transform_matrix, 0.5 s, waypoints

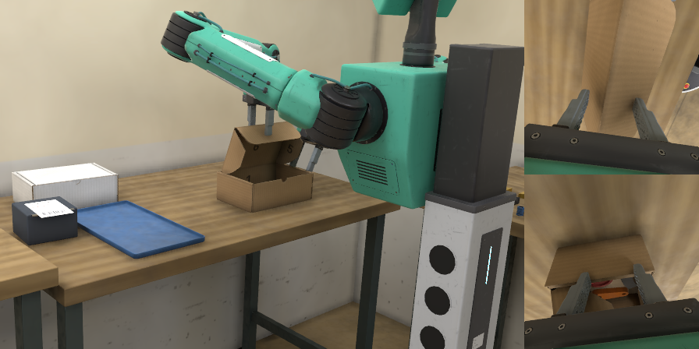R 508 -117 92, 1 43 -90, -100 0 -1, 59. L 541 32 212, 0 0 -100, -100 0 0, 61. Base. Camera -840 1307 571, 71 -66 -25, -67 -74 5
right matrix: 0.002 -1.000 0.007 0.508 -0.901 0.002 0.434 -0.117 -0.434 -0.007 -0.901 0.092; gripper: 0.059
left matrix: -0.005 -1.000 0.000 0.541 -1.000 0.005 -0.001 0.032 0.001 0.000 -1.000 0.212; gripper: 0.061
base: 0.000 0.000 0.000

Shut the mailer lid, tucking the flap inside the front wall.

right matrix: -0.001 -1.000 0.009 0.508 -0.904 0.005 0.429 -0.117 -0.429 -0.008 -0.903 0.088; gripper: 0.060
left matrix: -0.010 -0.965 0.263 0.497 -1.000 0.012 0.004 0.032 -0.007 -0.263 -0.965 0.145; gripper: 0.060
